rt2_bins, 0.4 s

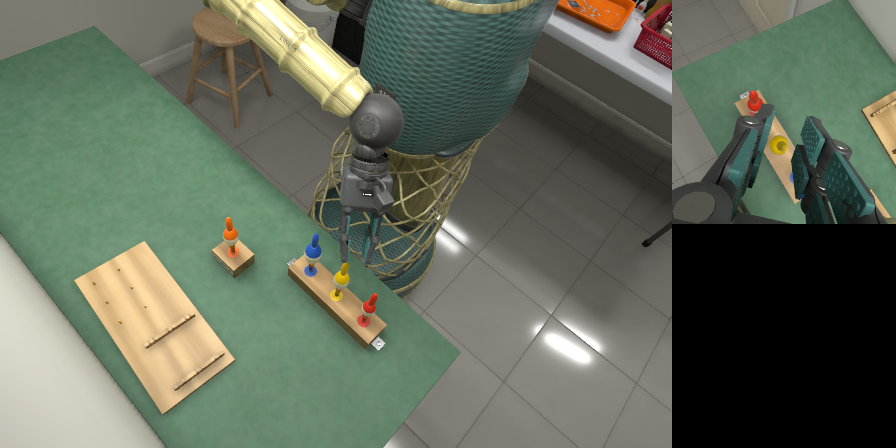R 605 248 1034, 37 33 -87, 66 -75 0, 28. Base. Camera 1005 439 1735, -48 -30 -82, -67 73 13

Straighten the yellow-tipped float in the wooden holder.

0 134 126 119 129 127 184 191 128 128 128
